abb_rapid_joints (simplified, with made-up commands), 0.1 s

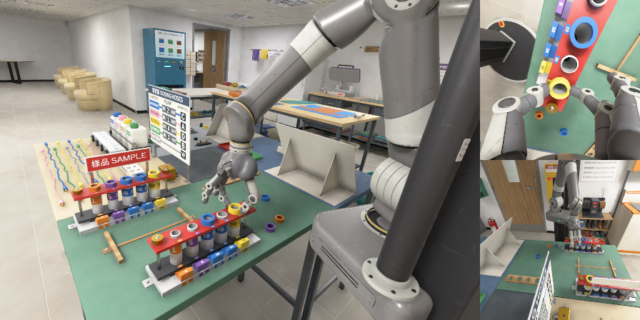R joints -81 15 -37 126 0 50 -16, 338 303 938, 0 0 -100, 79 61 0, 35, tips 0 -31 175, 30 94 176, 0 27 177, -30 98 175. Torso joints 725. Base. Camera -275 549 1347, 86 -35 -37, -35 -94 8
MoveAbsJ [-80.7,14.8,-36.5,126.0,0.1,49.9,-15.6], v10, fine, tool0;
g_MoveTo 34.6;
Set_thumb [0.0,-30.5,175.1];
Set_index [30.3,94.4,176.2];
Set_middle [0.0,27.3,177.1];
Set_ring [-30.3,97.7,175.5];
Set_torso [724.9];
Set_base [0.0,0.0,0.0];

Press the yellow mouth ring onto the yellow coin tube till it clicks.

MoveAbsJ [-80.7,14.8,-36.5,126.0,-0.1,49.9,-15.5], v10, fine, tool0;
g_MoveTo 21.7;
Set_thumb [0.0,-31.1,175.1];
Set_index [30.3,94.2,176.3];
Set_middle [0.0,27.4,177.1];
Set_ring [-30.3,97.4,175.7];
Set_base [0.0,0.1,0.0];
